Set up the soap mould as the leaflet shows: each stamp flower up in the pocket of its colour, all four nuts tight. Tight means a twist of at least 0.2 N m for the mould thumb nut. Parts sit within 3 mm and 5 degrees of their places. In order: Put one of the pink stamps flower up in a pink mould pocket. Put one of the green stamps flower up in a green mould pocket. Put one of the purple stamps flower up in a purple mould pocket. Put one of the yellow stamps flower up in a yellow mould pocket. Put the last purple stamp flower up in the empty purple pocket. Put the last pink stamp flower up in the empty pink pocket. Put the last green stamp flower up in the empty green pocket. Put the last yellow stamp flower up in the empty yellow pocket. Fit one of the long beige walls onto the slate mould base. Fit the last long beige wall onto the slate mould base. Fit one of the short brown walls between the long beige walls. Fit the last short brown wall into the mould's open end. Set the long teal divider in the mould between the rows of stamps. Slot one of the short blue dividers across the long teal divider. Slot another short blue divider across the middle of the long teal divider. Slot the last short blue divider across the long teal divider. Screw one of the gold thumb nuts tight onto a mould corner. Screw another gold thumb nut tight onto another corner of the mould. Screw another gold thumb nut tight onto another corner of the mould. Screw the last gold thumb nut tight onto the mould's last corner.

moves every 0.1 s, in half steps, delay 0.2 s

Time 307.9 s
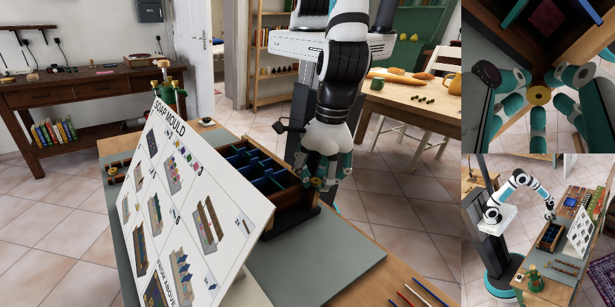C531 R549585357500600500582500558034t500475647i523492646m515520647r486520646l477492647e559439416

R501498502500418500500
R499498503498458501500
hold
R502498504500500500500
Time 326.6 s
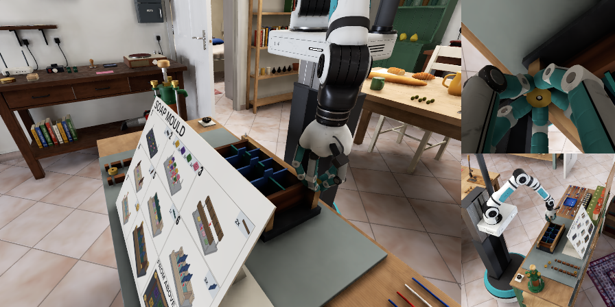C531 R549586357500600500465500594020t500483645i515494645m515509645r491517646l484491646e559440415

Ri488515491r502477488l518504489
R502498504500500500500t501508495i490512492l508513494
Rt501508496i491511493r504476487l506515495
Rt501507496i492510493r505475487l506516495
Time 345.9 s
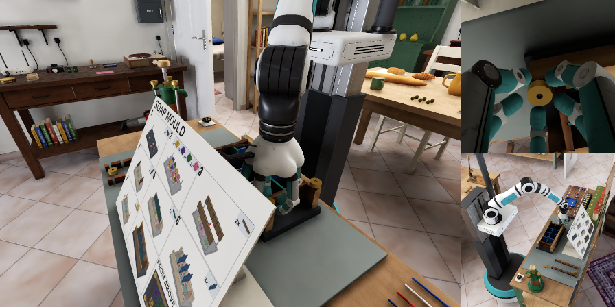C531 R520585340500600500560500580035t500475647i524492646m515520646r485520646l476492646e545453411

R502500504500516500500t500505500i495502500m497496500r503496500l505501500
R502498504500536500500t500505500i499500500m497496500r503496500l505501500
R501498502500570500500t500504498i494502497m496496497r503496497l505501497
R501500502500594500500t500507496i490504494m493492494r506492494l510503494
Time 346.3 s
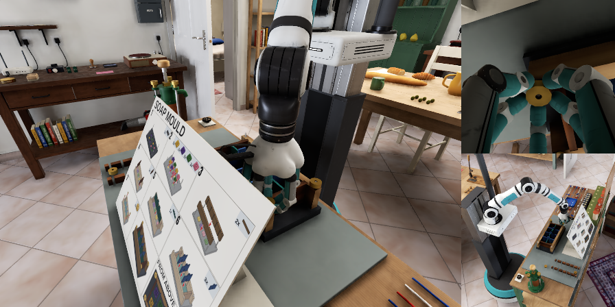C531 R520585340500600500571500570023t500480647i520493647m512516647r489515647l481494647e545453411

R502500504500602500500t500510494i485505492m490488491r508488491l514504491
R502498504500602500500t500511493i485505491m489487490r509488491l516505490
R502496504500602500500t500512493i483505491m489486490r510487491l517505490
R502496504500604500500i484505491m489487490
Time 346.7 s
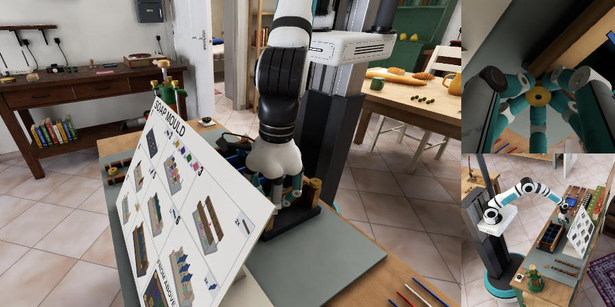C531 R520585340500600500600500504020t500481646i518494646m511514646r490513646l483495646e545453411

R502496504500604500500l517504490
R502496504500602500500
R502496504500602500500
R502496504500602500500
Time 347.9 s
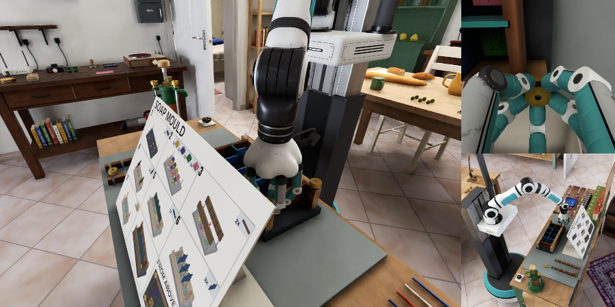C531 R519586340500600500433500426020t500482646i518495646m511514646r489514646l482495646e545453411

R503496503500602500500
R503496503500602500500
R503496501498604501500
R503496501498604501500i484503491m489487491
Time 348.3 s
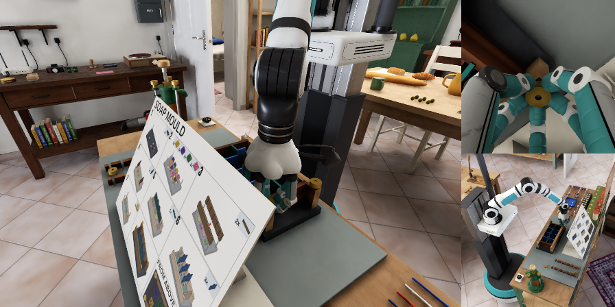C531 R519586340500600500401500484020t500482646i518495646m511515646r490514646l483495646e545453411

R503496501500602500500
R503496501499602498500
R503496501500604500500
R503496501500604500500
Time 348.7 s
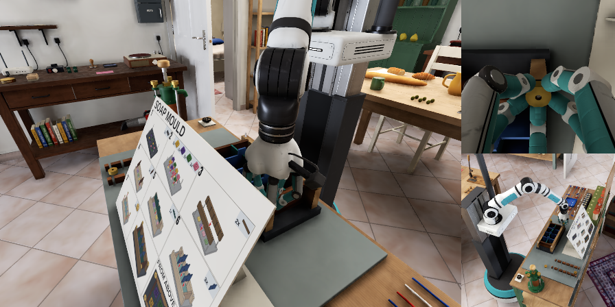C531 R519586340500600500425500566020t500482646i518495646m511515646r490514646l483495646e545453411

R503496501498602501500
R503496501498600501500
R501496502500568500500
R501496502500526500500
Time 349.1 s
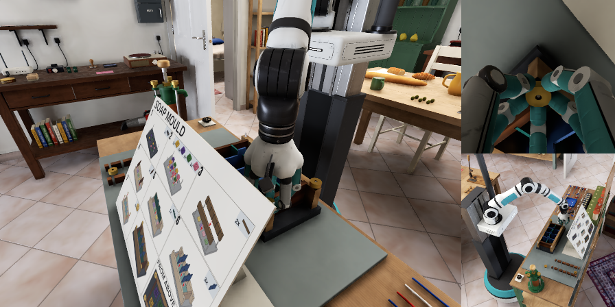C531 R520586340500600500493500600020t500482646i518494646m511514646r490514646l483495646e545453411

Rt500510494i485503492m489489492r509489492l516501491
Rt500508496i488501495m491492494r507492495l512500494
Rt500507496i490501495m492493495r506493495l511500494
Rt500503499i496501498m497497498r503497498l505501498
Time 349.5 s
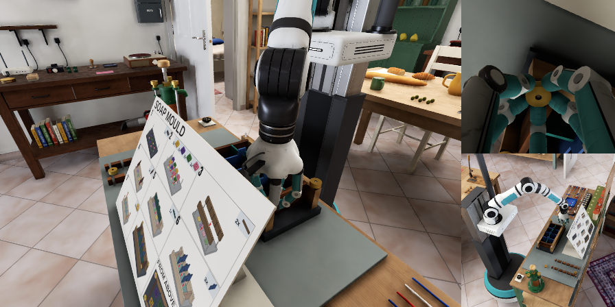C531 R520586340500600500504500600020t500481646i519494646m511515646r490514646l483495646e545453411

R501494502500496500500t500501500i500501500m501500500r501500500l500501500
R501494502500486500500t500499500i500500499r500501500
R501494502500474500500i500500499m500501500l499500500
R501494502500446500500t500499499i500499499m500500499r500501499l499500499
R501494502498416501500t500498499i501499499m501501499r499502499l498499499
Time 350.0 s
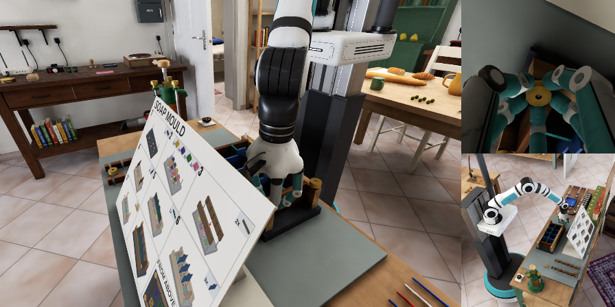C531 R520585340500600500497500600024t500480646i520494646m512516647r489515647l481495647e545453411

R501496502497400499500t500497500i503498500m502502499r499503499l497499500
R501498502500398500500i503499500m502502499r499502499l497499500
R499498503500398500500i501500500m502502500r499501500
R502498504500398500500t500499500r498502500l498499500
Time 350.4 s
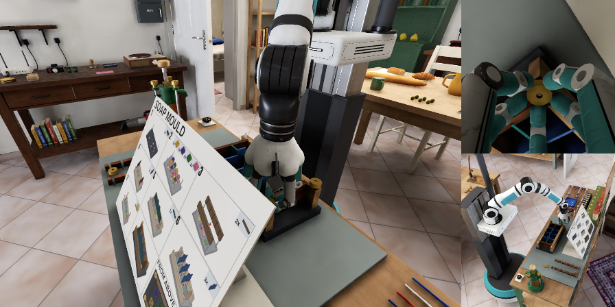C531 R520585340500600500431500572029t500477646i523493646m514518646r488518645l479494646e545453411

R500498504500398500500i500500501r499501501
R501498502500398500500m500501501
R501498502500398500500t500499501i501499501r499501501l499499501
R502498504500398500500
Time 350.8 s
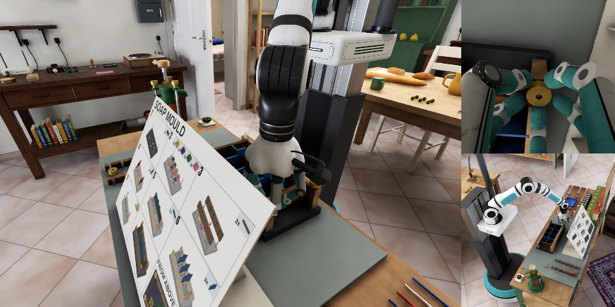C531 R520585340500600500400500503032t500476646i523493646m515520646r486519646l477493646e545453411

R502498504500398500500
R499496503500398500500t500499500
R499496503500398500500
R501498502500398500500
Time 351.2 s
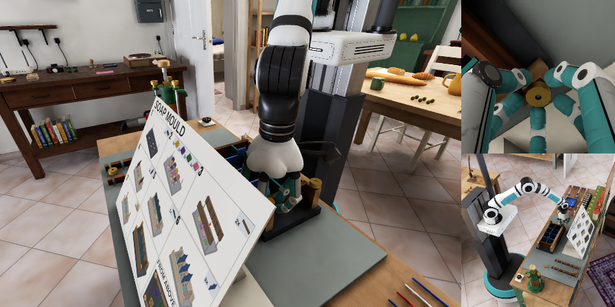C531 R520585340500600500420500440034t500476647i523492647m515520647r486520646l476492647e545453411

R501498502500398500500
R502498504500398500500
R502498504500398500500
R501498502498398501500
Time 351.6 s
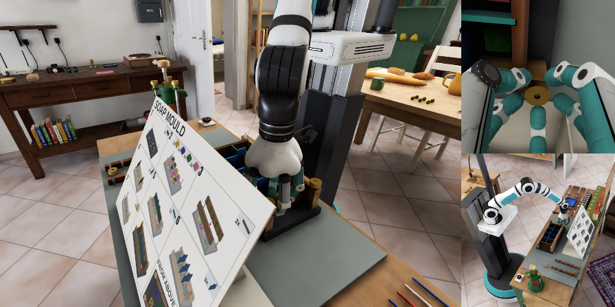C531 R520585340500600500495500400034t500475647i523492647m515520647r486520646l476492647e545453411

R501498502498398501500
R499496503500398500500
R501496502500398500500
R502498504500398500500
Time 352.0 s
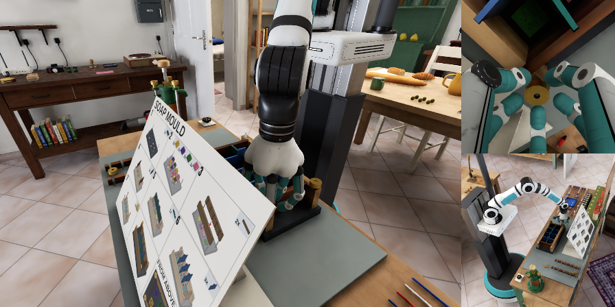C531 R520585340500600500566500425034t500475647i523492647m515520647r486520646l476492647e545453411

R502498504500398500500
R501498502500398500500
R501498502498398501500
R500498504498398501500
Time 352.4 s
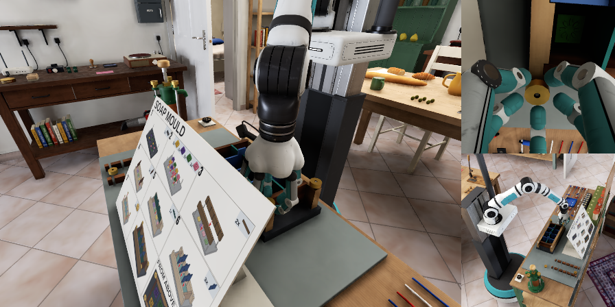C531 R520585340500600500600500493034t500475647i523492647m515520647r486520646l476492647e545453411

R500496504500398500500
R501496502500398500500
R501498502500410500500
R501498502498450501500
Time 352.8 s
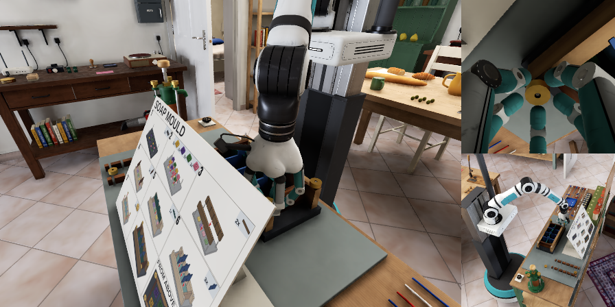C531 R520585340500600500582500557034t500475647i523492647m515520647r486520646l476492647e545453411

R501498502498484501500
R502496504500498500500
hold
hold
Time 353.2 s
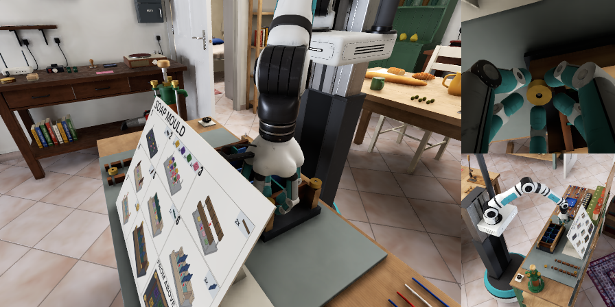C531 R520585340500600500559500581034t500475647i523492647m515520647r486520646l476492647e545453411

R499500503500504500500t500503500i498501500m498498500r501498500l503501500
R499500503500506500500t500505500i495502500m497496500r503496500l505502500
R501500502500512500500t500505500m497496500l505502500
R501500502498524501500t500505500i495502500m497495500r503496500l506502500
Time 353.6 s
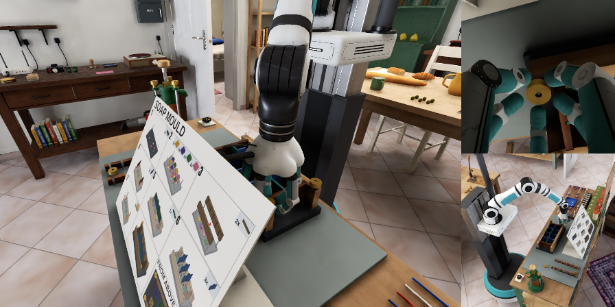C531 R520585340500600500561500579032t500476647i523493647m514520647r486519647l477493647e545453411

R502500504500556500500t500505500i499500500m497495500r503496500l505501500
R502498504500588500500t500501499i497501498m498498498r501499499l503501498
R502500504500600500500t500504497i492503495m495495495r504495496l508502495
R502500504500602500500t500509495i486505492m491490492r507491493l513503492
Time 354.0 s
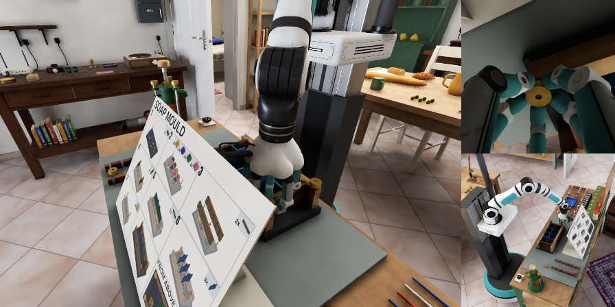C531 R520585340500600500583500556023t500481647i520493648m512515648r489515647l481495648e545453411

R502498504500604500500t500513493i482506490m488486490r510487491l519505489
R502496504500604500500m489487491
R502496504500602500500l518504490
R502496504500602500500
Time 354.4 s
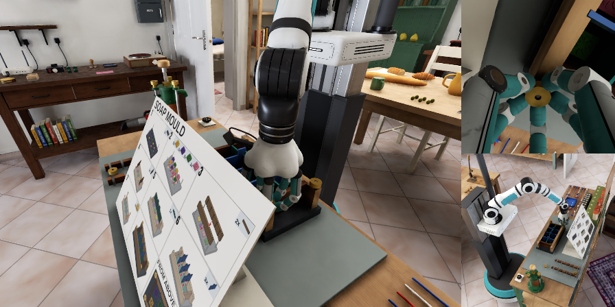C531 R520586340500600500596500473020t500481646i518495646m511514646r489514645l482495646e545453411

R502496504500604500500
R502496504500604500500
R502496504499602498500
R502496504499602498500i484504491m490488491l519503489
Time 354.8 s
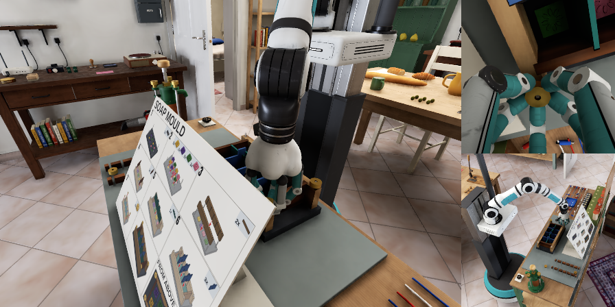C531 R519586340500600500549500413020t500482646i518495646m511514646r489514645l482495646e545453411

R502496504500604500500
R503496503500604500500
R503496503500604500500
R503496503499602498500
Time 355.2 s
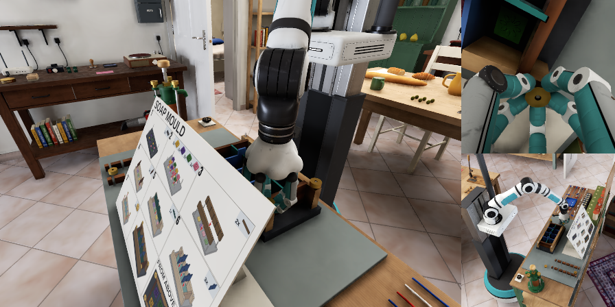C531 R519586340500600500473500404020t500482646i518495646m511514646r489514645l482495646e545453411

R503496503499602498500
R503496503500604500500i484503491l519502489
R503496503500604500500
R503496503500602500500
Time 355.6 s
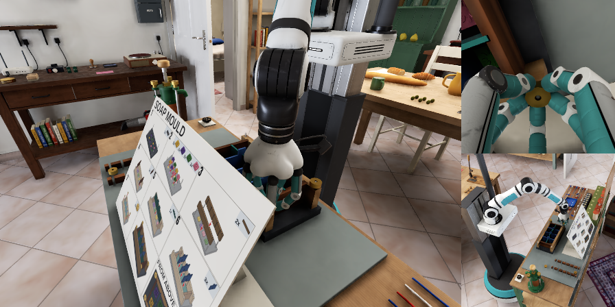C531 R519586340500600500418500442020t500482646i518495646m511515646r489514645l482495646e545453411

R503496503500602500500
R503496501500604500500
R503496501498604501500i483502491m489488491
R503496501498602501500
